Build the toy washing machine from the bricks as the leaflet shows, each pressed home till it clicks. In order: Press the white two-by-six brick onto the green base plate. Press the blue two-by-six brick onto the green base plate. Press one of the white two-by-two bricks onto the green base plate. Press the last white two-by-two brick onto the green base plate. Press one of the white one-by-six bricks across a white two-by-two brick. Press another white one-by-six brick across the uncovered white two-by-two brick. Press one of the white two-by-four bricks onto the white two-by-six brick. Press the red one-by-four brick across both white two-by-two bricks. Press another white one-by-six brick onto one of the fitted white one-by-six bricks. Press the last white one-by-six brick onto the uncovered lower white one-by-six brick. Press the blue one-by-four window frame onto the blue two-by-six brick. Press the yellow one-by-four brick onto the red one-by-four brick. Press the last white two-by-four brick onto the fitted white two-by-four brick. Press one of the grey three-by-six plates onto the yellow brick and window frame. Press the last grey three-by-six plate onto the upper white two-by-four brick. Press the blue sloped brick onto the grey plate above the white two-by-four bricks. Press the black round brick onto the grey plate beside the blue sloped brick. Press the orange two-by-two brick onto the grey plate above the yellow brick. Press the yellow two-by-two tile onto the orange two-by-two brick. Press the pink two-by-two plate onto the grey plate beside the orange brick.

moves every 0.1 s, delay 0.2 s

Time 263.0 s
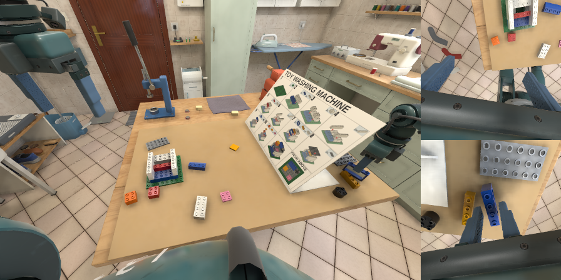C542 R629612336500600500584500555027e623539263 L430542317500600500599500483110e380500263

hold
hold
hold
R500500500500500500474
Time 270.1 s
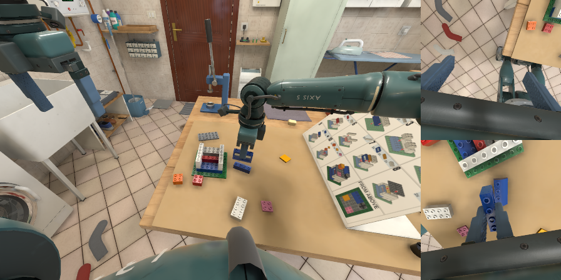C542 R523597338500600500528500596015e585525295 L430542317500600500599500483110e380500263

R449495501500491500500
R458502501500492500500
R470508500500494500500
R485507500500496501500
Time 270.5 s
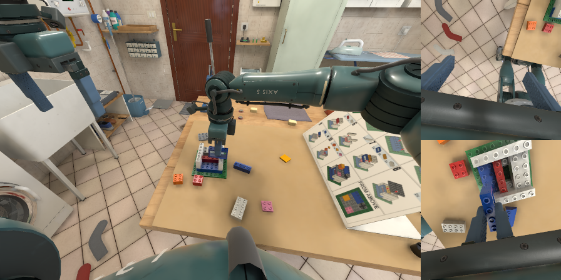C542 R502594339501600499515500599015e568526300 L430542317500600500599500483110e380500263

hold
hold
hold
hold
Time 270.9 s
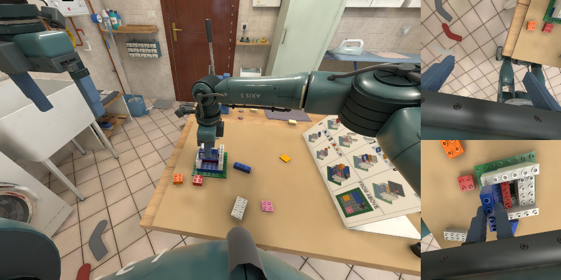C542 R496596339500600499511501599015e561528301 L430542317500600500599500483110e380500263

hold
R501501500
R502502500
R502505500
R501506500
R501505500
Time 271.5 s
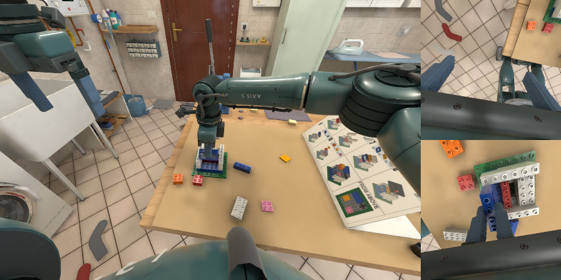C542 R497596339500600499511501599015e561528301 L430542317500600500599500483110e380500263

R500504500
R500504500
R500504500
hold
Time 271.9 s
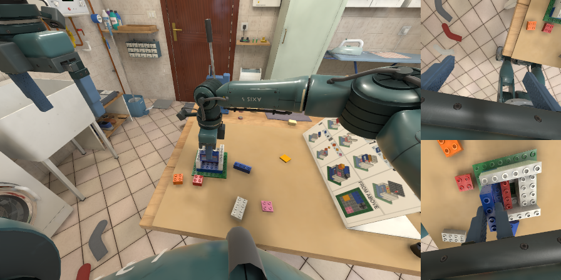C542 R497599339500600499511501599015e561529301 L430542317500600500599500483110e380500263

hold
hold
R499504500499500501500
R499509500498501501500
R500512499
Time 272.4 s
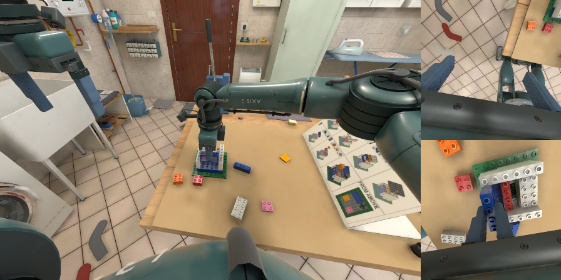C542 R497600339500600499511501599015e561530302 L430542317500600500599500483110e380500263

R500512499
R500512500
R500512501
R500507500
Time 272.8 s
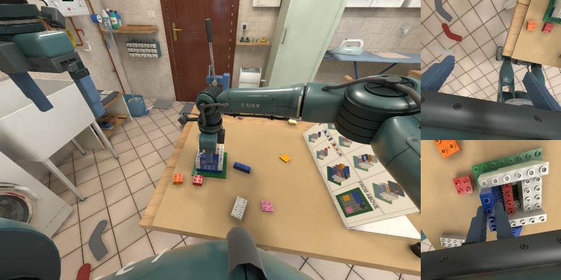C542 R497604338499600498512503599015e561532302 L430542317500600500599500483110e380500263

hold
hold
hold
R500502500
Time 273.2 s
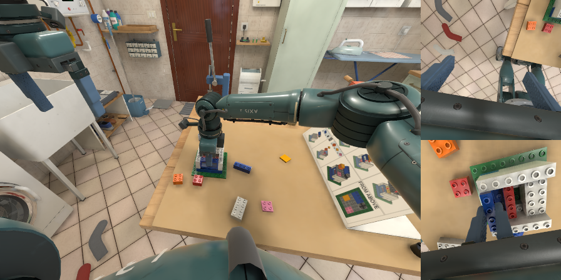C542 R497607338499600498511502599015e561534302 L430542317500600500599500483110e380500263

R500504500
R500506500
R500507500
R500507500
R500507500
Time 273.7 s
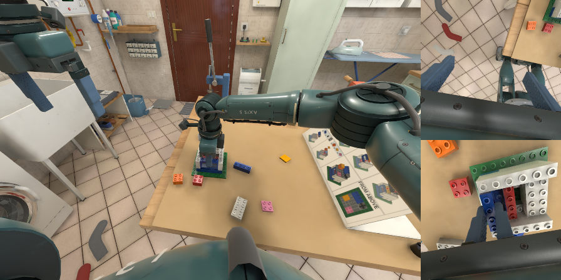C542 R497608338500600498512502599015e561535302 L430542317500600500599500483110e380500263

hold
hold
R500509500
R500513500
R500514500
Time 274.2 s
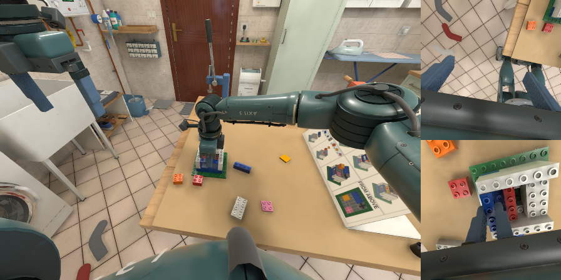C542 R497608339500600498511502599015e560535302 L430542317500600500599500483110e380500263

hold
hold
R500507500
R500501500499500500510
R500500500499500500508
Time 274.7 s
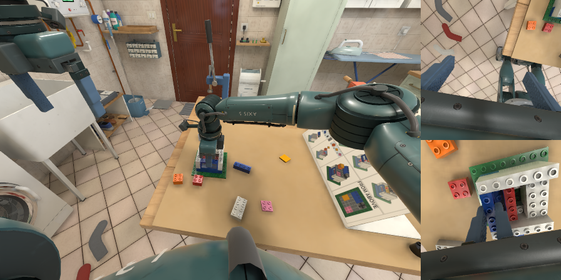C541 R497609339499600498512502599015e560535303 L430542317500600500599500483110e380500263

R500498500
hold
R500498500
R500491500
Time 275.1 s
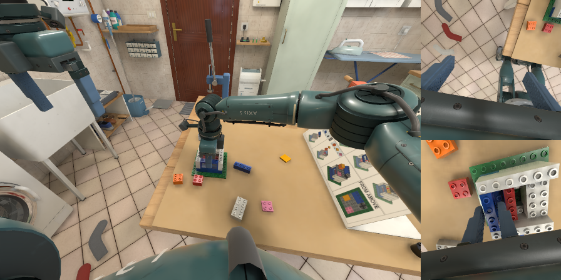C542 R497608338499600498512503599023e561535302 L430542317500600500599500483110e380500263

R500482500
R500479500501496500500e501484498
R500482500502491500509e500487499
R498486501502488500500
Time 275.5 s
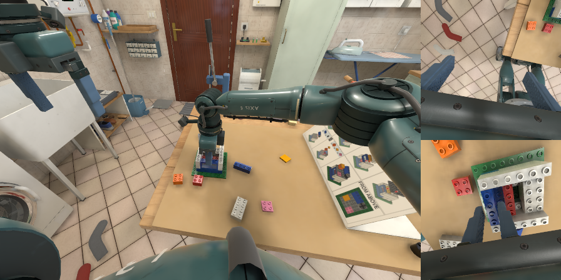C542 R497603338499600498511502599023e561533302 L430542317500600500599500483110e380500263

R497490501502488499500
R498495501501492499500
hold
R500500500
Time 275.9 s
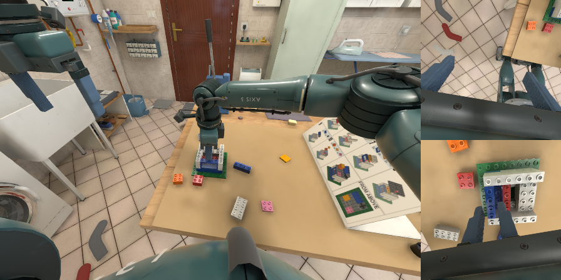C542 R496598339500600500495500600023e561529301 L430542317500600500599500483110e380500263

hold
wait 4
R500501500
hold
hold
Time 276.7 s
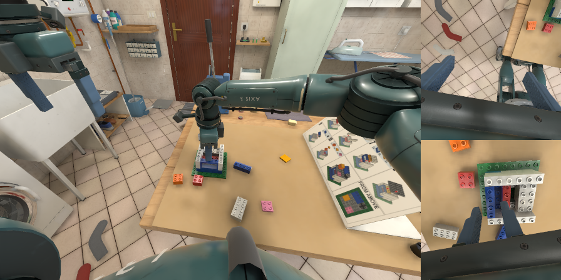C542 R496598339500600500494500600032e561529301 L430542317500600500599500483110e380500263

hold
B500498497
B502493489
R501500500 B504486476
B505478464
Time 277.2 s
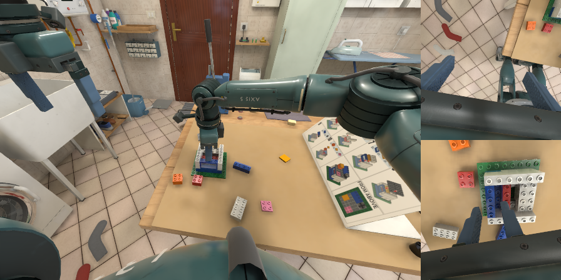C542 R496598339500600500494500600032e560529302 L430542317500600500599500483110e380500262

B506472455
B507468449
B507466445
B507466444
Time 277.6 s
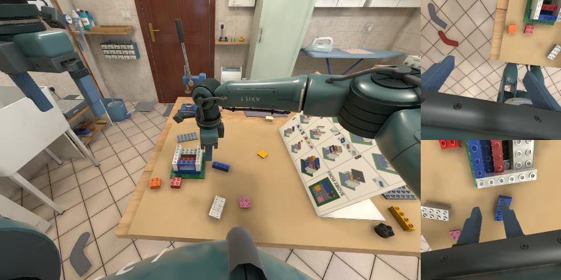C542 R496598339500600500494500600032e557529302 L430542317500600500599500483110e378500260

B506468448
B506472454
B505478463
B504484474
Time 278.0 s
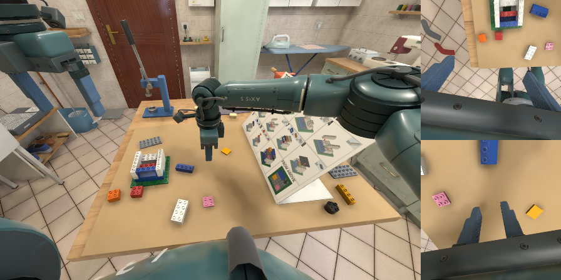C542 R496598339500600500494500600032e558529302 L430542317500600500599500483110e378500260

B502492486
hold
hold
hold
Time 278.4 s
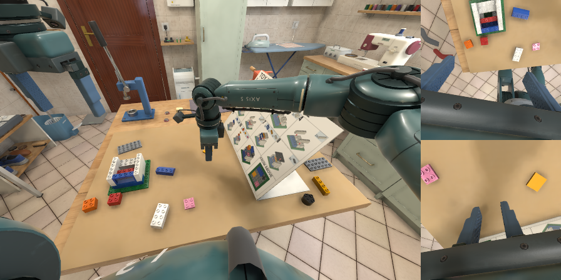C542 R496598339500600500494500600032e560529302 L430542317500600500599500483110e380500262

hold
hold
hold
R498500499
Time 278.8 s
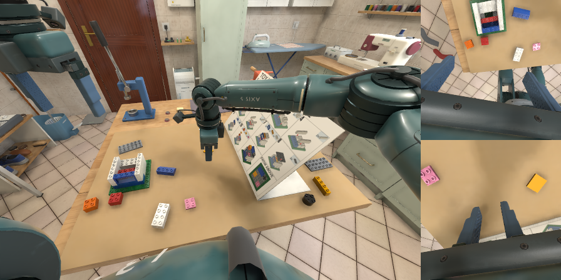C542 R496598339500600500494500600032e561529301 L430542317500600500599500483110e380500263

R487499496500497500500
R478495492500494500500
R488485483500491500500
R508474477500490500500
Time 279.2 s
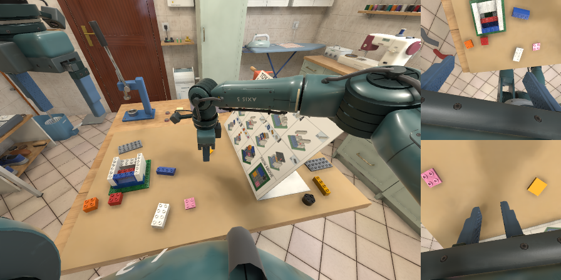C542 R493598337500600500491500600032e559529302 L430542317500600500599500483110e380500263

R530470478500489500500
R543472481500488500500
R548475484500488500500
R549476485500489500500
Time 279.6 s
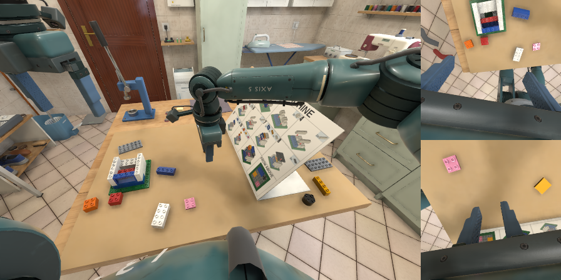C542 R499587329500600501476499597032e565523300 L430542317500600500599500483110e380500263

R550475485499489500500
R550475485499488499500
R550476485500488499500e542490473
R550476485500489499500
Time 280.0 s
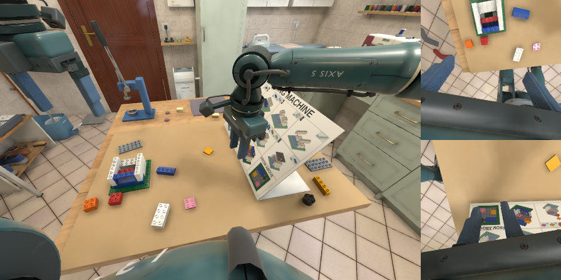C542 R519577323500600500460499592032e586518293 L430542317500600500599500483110e380500263

R550475484499489499500
R549475485499488500500
R549475485499488500500
R550476485500489499500
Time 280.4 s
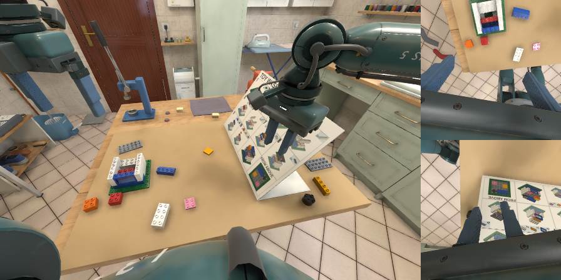C542 R540566316500600501445500584032e603515280 L430542317500600500599500483110e380500263

R550476484500489499500e528501463
R549476485500489499500
R549475485499488499500
R549475485499488499500
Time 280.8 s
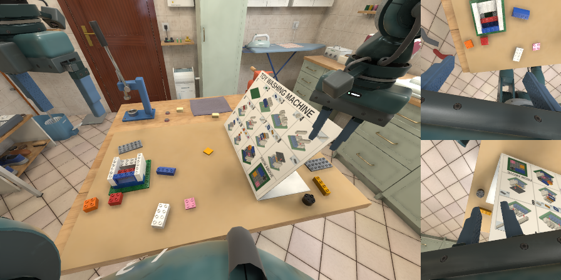C542 R560556310500600501432499573032e617516265 L430542317500600500599500483110e380500263

R549476485499489499500
R550476485500489499500e512502468
R549476485500489500500e509496466
R549477485500489500500e506493468
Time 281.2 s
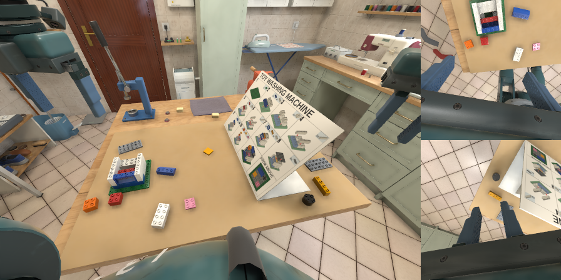C542 R581546304500600500420500561032e625519252 L430542317500600500599500483110e380500263

R550484488499488499500e505494470
R549496492500488499500e503495473
R535519502500488499500e504505483
R517540512500489499500e504512496
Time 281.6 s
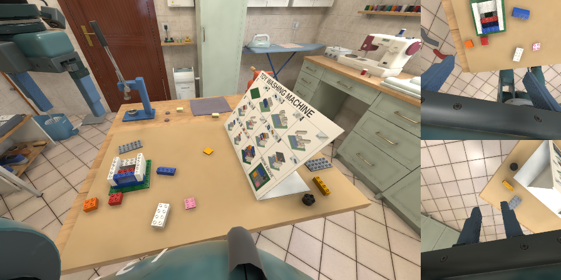C542 R602538298500600500411500546032e629517238 L430542317500600500599500483110e380500263

R500551518499489499500
R491551519500488499500
R487551519501488500500
R486551519501489500500
